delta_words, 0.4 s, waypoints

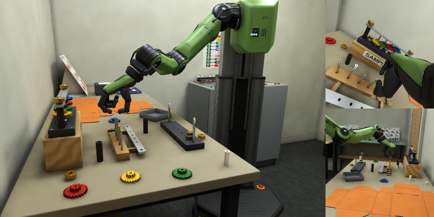R -161 213 760, -9 100 -2, -97 -9 -24, 9, tips 17 28 107, 18 61 108, 6 43 74, -10 40 66. Base. Camera 312, 0 24 97, 100 0 0

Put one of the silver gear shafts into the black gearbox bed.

R down 23 away 1 ccw 2 close 2t500502500i500500500m500501500r500500501
